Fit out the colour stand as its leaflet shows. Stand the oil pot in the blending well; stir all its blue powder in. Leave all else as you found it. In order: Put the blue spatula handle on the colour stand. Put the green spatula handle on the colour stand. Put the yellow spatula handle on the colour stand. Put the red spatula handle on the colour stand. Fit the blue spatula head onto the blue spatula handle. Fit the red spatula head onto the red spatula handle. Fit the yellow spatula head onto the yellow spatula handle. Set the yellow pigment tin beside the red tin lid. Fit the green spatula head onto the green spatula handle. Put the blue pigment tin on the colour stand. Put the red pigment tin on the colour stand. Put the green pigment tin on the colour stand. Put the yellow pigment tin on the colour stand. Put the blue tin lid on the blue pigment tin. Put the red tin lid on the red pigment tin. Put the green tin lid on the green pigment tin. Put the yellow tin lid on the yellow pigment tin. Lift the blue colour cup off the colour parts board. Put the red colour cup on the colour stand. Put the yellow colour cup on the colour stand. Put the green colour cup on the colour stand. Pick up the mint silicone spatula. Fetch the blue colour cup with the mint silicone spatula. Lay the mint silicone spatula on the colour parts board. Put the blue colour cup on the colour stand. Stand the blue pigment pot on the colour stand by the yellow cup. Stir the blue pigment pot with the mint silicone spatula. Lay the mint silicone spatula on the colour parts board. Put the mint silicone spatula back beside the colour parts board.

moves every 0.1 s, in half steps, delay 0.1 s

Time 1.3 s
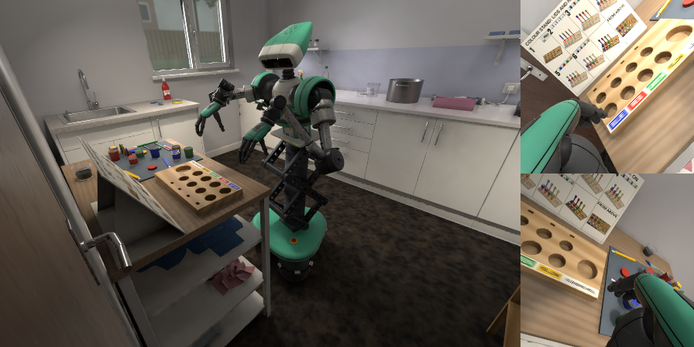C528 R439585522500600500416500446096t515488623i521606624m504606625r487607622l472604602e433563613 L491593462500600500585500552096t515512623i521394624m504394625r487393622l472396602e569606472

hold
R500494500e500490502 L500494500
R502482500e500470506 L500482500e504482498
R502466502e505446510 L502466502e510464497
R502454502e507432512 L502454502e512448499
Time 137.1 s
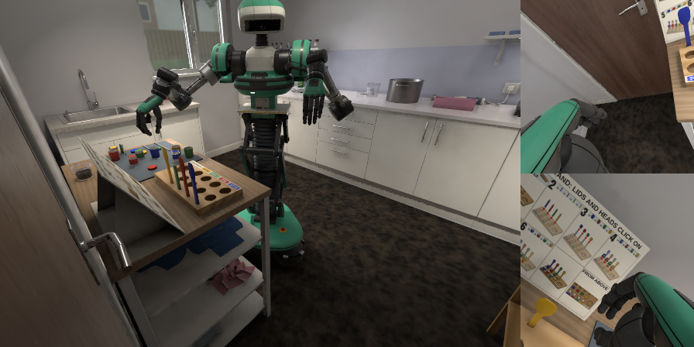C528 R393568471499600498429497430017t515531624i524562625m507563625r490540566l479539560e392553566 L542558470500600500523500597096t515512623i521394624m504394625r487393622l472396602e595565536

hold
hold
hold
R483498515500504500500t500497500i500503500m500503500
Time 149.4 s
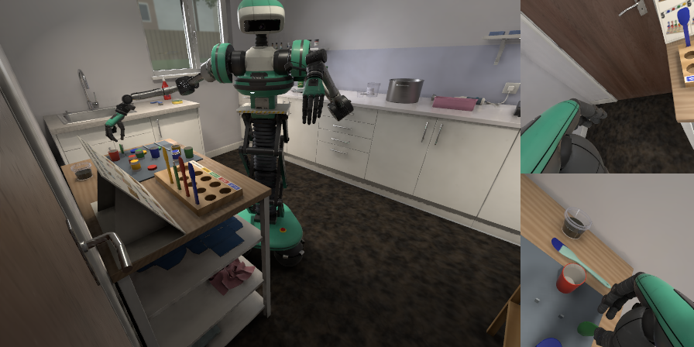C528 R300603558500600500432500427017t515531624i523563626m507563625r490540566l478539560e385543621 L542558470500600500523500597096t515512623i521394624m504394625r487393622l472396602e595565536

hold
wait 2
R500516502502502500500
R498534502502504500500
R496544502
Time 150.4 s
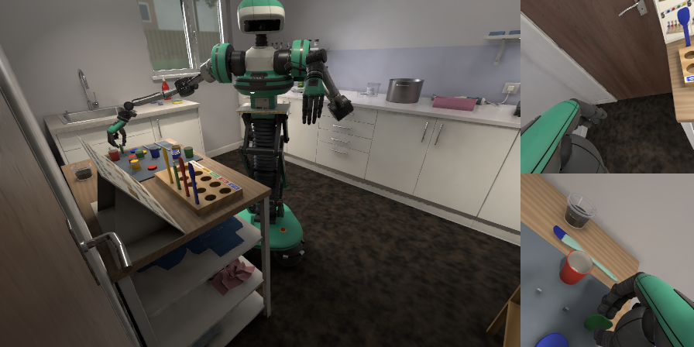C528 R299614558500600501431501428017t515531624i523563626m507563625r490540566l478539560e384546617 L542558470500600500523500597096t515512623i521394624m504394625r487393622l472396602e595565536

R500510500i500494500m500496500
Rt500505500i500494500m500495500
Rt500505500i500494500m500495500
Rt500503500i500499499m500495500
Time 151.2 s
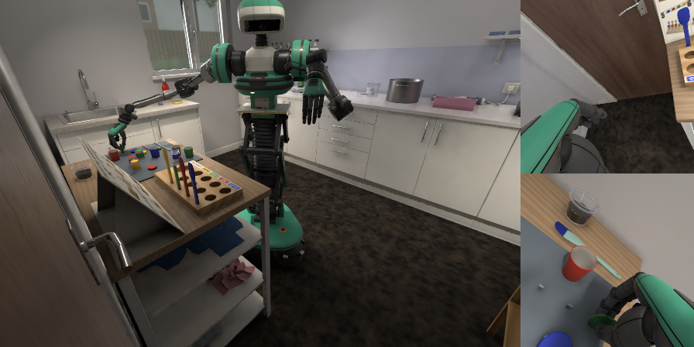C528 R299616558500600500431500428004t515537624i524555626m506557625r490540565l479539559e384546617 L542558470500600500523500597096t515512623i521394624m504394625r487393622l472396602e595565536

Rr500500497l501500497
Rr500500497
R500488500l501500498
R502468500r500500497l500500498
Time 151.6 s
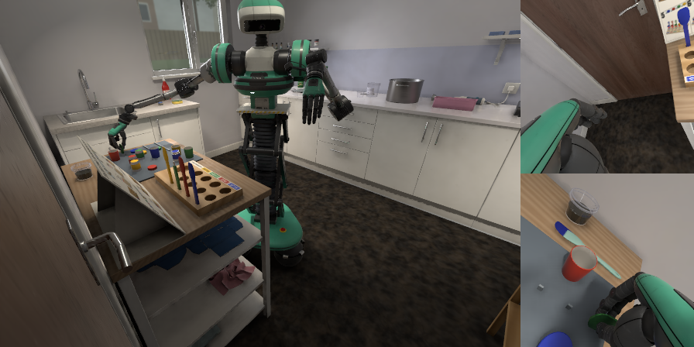C528 R299616558500600500431500428003t515538624i524555626m506556625r490540562l479539556e384546617 L542558470500600500523500597096t515512623i521394624m504394625r487393622l472396602e595565536

R505442490
R510424473r500501497l500500498
R517422449500502500500
R525432422
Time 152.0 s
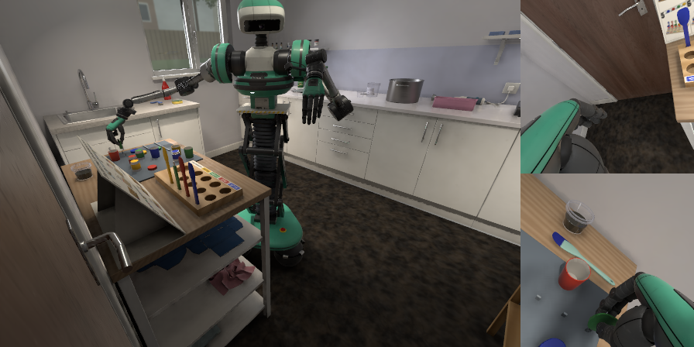C528 R300604555500600500431500428002t515538624i524555626m506556625r490540559l479539553e383542620 L542558470500600500523500597096t515512623i521394624m504394625r487393622l472396602e595565536

R532450406r500501498l500501499
R533462396e476464466
R535470395e473456460
R541472395r499501499l500501499
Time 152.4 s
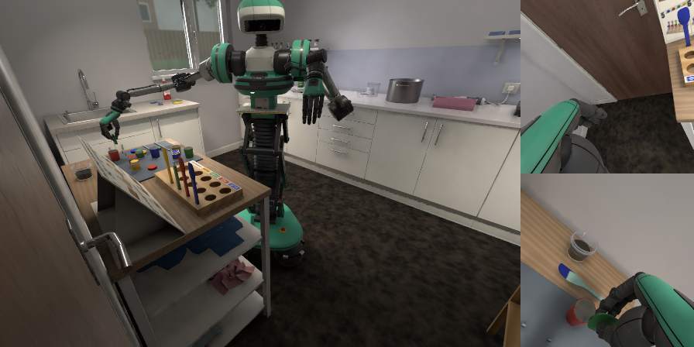C528 R307595536500600500430500428002t515538624i524555626m506556625r490541557l479540552e379535614 L542558470500600500523500597096t515512623i521394624m504394625r487393622l472396602e595565536

R548476401500502500500
R550476411
R553478418e496504464
R559478418
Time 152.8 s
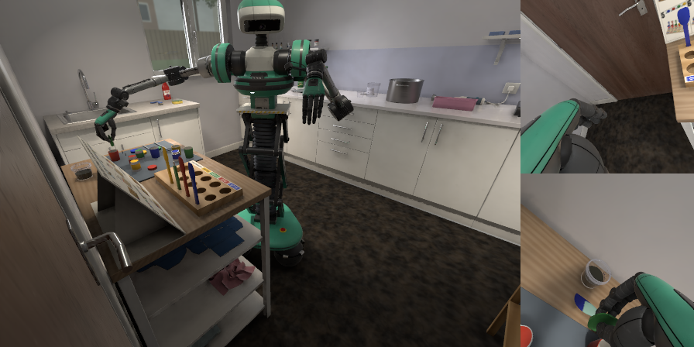C528 R316590516500600501430501429002t514538624i524555626m506556625r490542556l478541551e375528605 L542558470500600500523500597096t515512623i521394624m504394625r487393622l472396602e595565536

R566478411498502500500
R570476411
R574476413
R577474415
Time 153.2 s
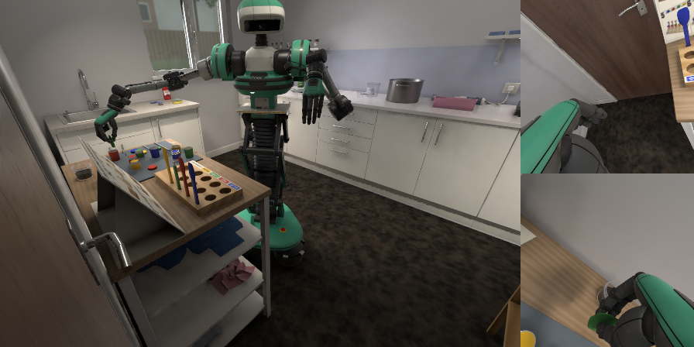C528 R330586499500600500429500429002t514538624i524555626m506556625r490542556l478541551e377538595 L542558470500600500523500597096t515512623i521394624m504394625r487393622l472396602e595565536

R579474419
R581476421
R581478423500502500500
R583478422
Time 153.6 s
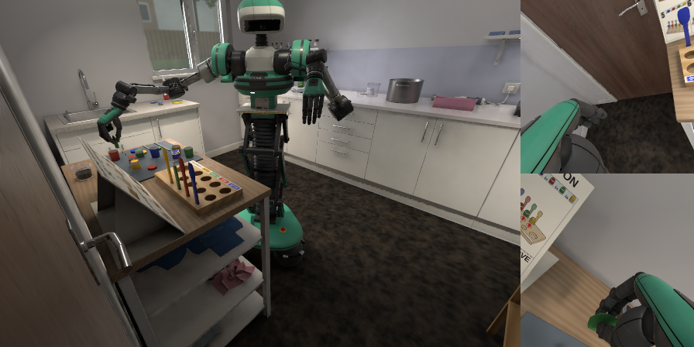C528 R346580482500600500429500429002t514538624i524555626m506556625r490542556l478541551e381544581 L542558470500600500523500597096t515512623i521394624m504394625r487393622l472396602e595565536

R583476424
R587476428
R590476432
R592478434
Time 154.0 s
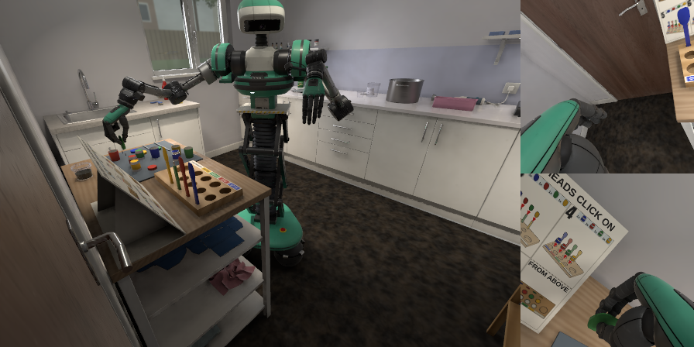C528 R364576467500600500429500430002t514538624i524555626m506556625r490542556l478541551e388547566 L542558470500600500523500597096t515512623i521394624m504394625r487393622l472396602e595565536

R592476438500502500500t503518493i497489496m499491495r500501499l500501499
R596476442e538494435
R599476447e538492439
R603478453e542494445
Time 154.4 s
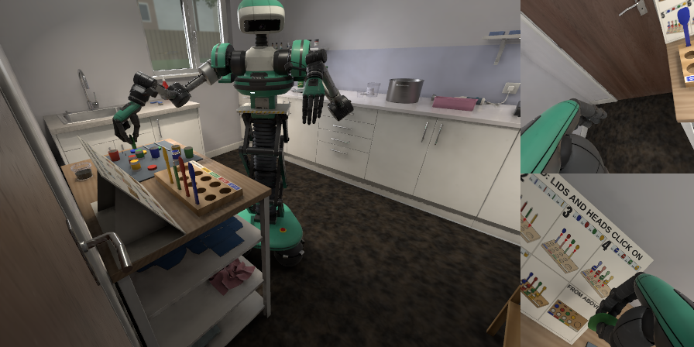C528 R383571455500600500428500430002t514538624i523555626m505556625r490543556l478542551e396546553 L542558470500600500523500597096t515512623i521394624m504394625r487393622l472396602e595565536

R606480461e547496449
R608484465e549496453
R606498469e549500457
R598518471500502500500e548506465
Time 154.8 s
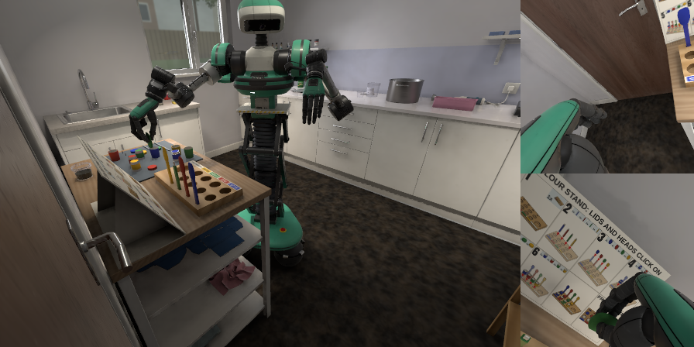C528 R405567447500600500428500430002t514538624i523555626m505556625r490543555l478542550e406546543 L542558470500600500523500597096t515512623i521394624m504394625r487393622l472396602e595565536

R579536479
R547540487
R520536495
R504524500
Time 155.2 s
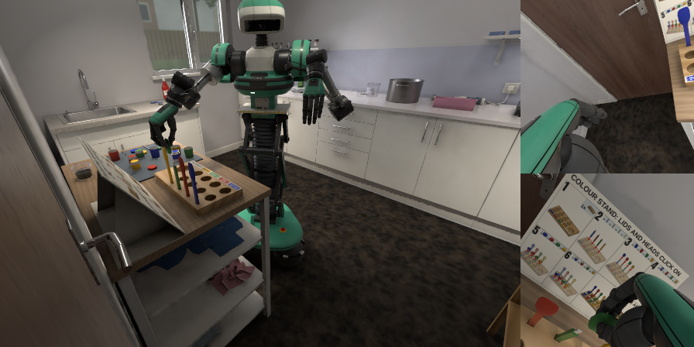C528 R418574444499600500428500431002t514538624i523555626m505556625r490543555l478542550e412548540 L542558470500600500523500597096t515512623i521394624m504394625r487393622l472396602e595565536

R502514500
R502506500
hold
R500500500
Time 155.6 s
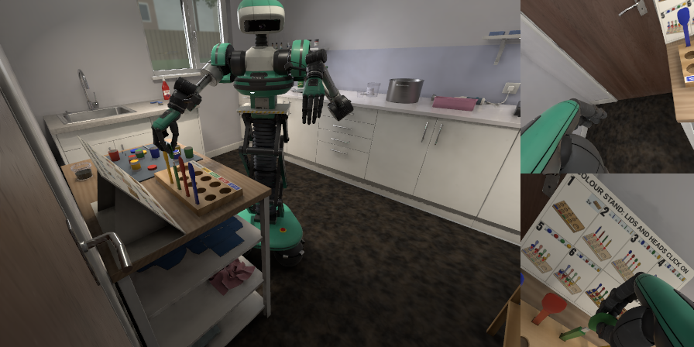C528 R419577444500600500428500431002t514538624i523555626m505556625r490543555l478542550e412549541 L542558470500600500523500597096t515512623i521394624m504394625r487393622l472396602e595565536

hold
hold
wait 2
R500502502498498498500
R502506502494498498500
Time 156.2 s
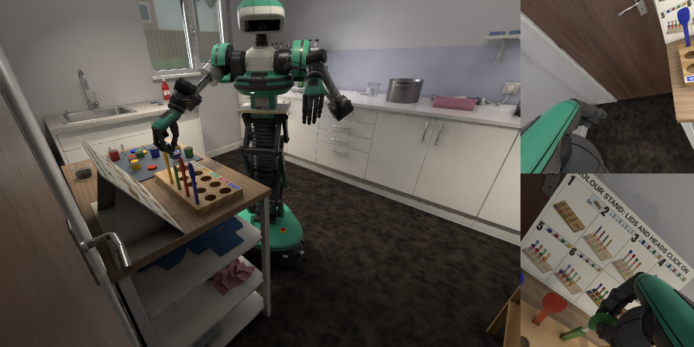C528 R419577444500600500428500431002t514538624i523555626m505556625r490543555l478542550e412549541 L542558470500600500523500597096t515512623i521394624m504394625r487393622l472396602e595565536

R502510504492496499500
R502510504492496499500
R500510504
R500510502
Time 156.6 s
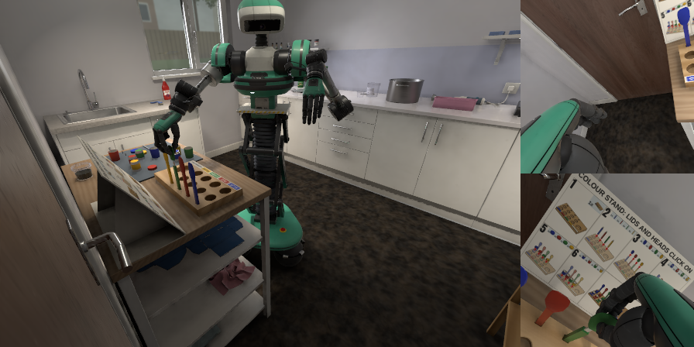C528 R419578444501600495430497429002t514538624i523555626m505556625r490543555l478542550e410552544 L542558470500600500523500597096t515512623i521394624m504394625r487393622l472396602e595565536

R502510500
R502508500
R500510500
R498510500
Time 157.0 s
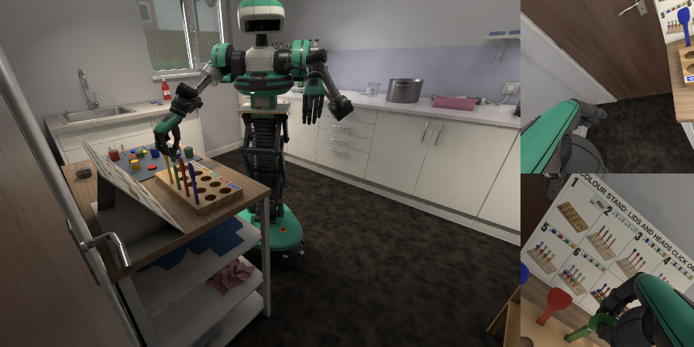C528 R420580444501600495430497429002t514538624i523555626m505556625r490543555l478542550e410552544 L542558470500600500523500597096t515512623i521394624m504394625r487393622l472396602e595565536

R498512500
R500514500t502518494i498488495m500492496
R502516500
R500516500
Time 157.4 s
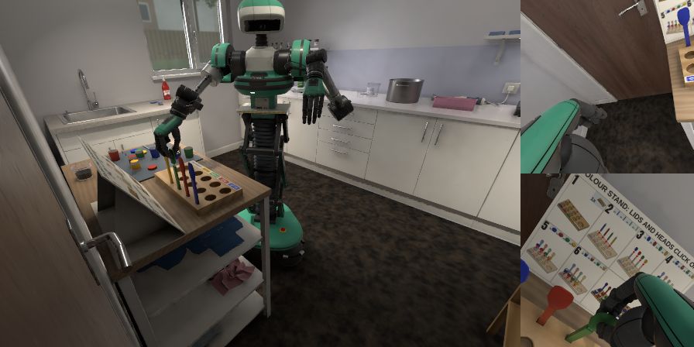C528 R419583444501600495430497429002t514538624i524554626m506556624r490543555l478542550e411553544 L542558470500600500523500597096t515512623i521394624m504394625r487393622l472396602e595565536

R500516500
R500518502
R500522502
R500524500
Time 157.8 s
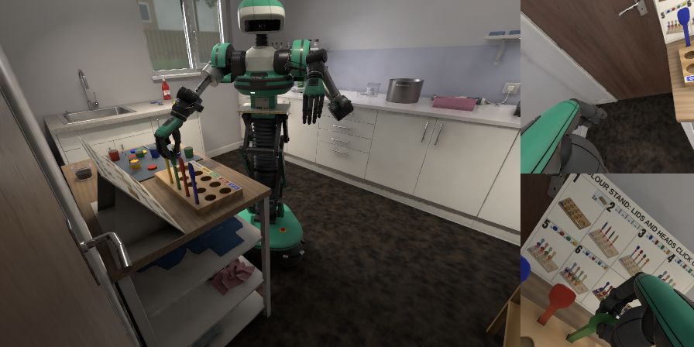C528 R420584444501600494430497429002t514538624i524554626m506556624r490543555l478542550e411554545 L542558470500600500523500597096t515512623i521394624m504394625r487393622l472396602e595565536

R498524500
R500524500
hold
R498502498500500500500
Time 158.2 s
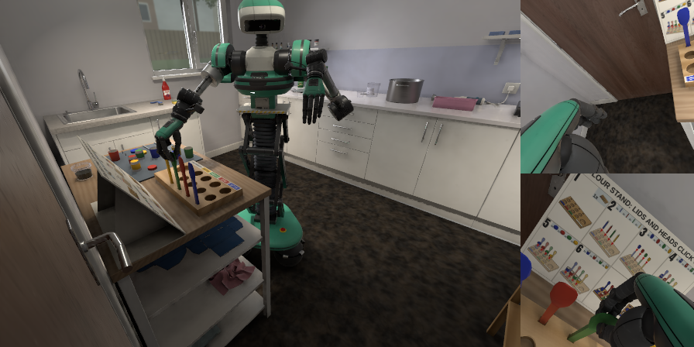C528 R420585444501600494430496429002t514538624i524554625m506556624r490543555l478542550e411554545 L543558470500600500523500597096t515512623i521394624m504394625r487393622l472396602e595565536

R498502500502500500500t503519492i498490496
hold
hold
hold
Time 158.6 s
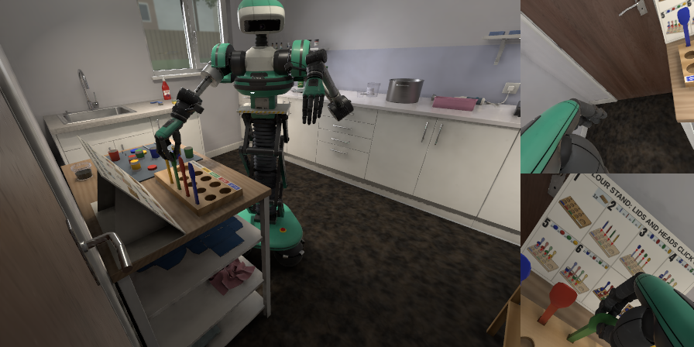C528 R419585444501600495430497429002t514538624i525554625m506556624r490543555l478542550e411554545 L542558470500600500523500597096t515512623i521394624m504394625r487393622l472396602e595565536

hold
R500502502t502516495i497492497m500494497
R500500500t501506498i499497499m500498499
Rt500499500i500501500m500501500
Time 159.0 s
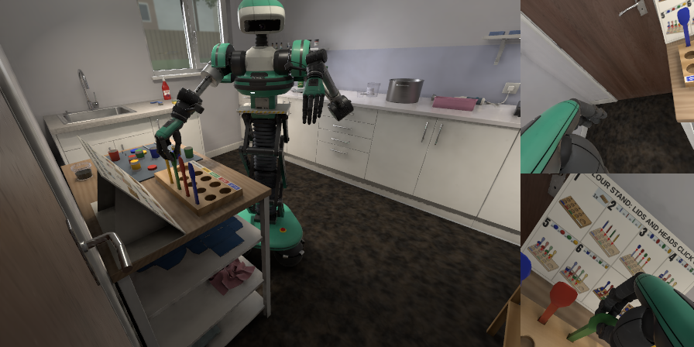C528 R419584444501600495430497429003t514537624i524554626m506556624r490543555l478542550e411554545 L542558470500600500523500597096t515512623i521394624m504394625r487393622l472396602e595565536

R500500500t500499500i501501500
Rt500498500i500502500m500502500
R500496500t500498500i500502500m500502500
R500484500t500495500i500506500m500505500r500500501l500500501
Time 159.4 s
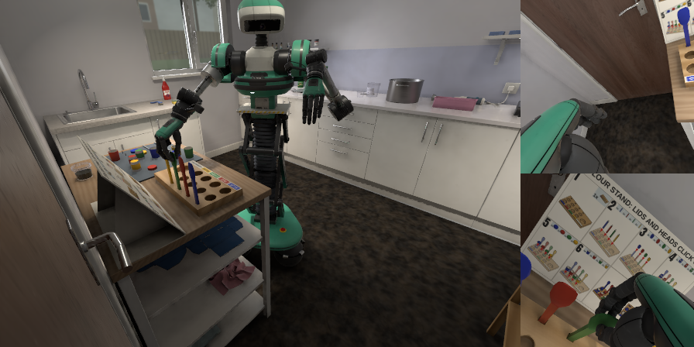C528 R419584444501600495430497429007t514535624i525556626m506558625r490543555l478542550e411554545 L542558470500600500523500597096t515512623i521394624m504394625r487393622l472396602e595565536

R498468502t501496500i500507500r500499504l501498504
R493458518i499505500r500497505l501497504
R486458537m500501501r500498506l501499503
R480476557r500499503l500500502
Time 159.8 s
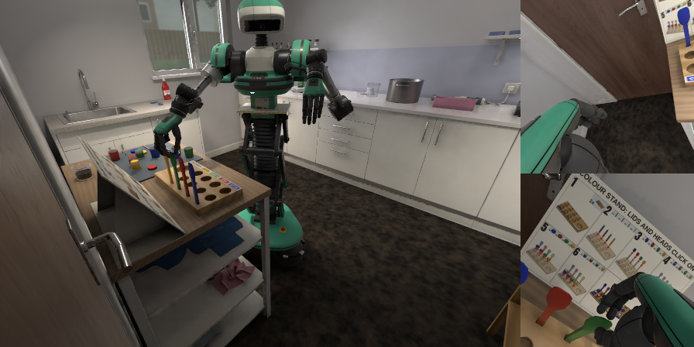C528 R419578446501600494430497429017t515531624i524563626m506563625r490541560l478540554e408553546 L542558470500600500523500597096t515512623i521394624m504394625r487393622l472396602e595565536

R476496568r500500502l500500502
R478508564r500500502
R483504547l500500502
R490502527r500500502
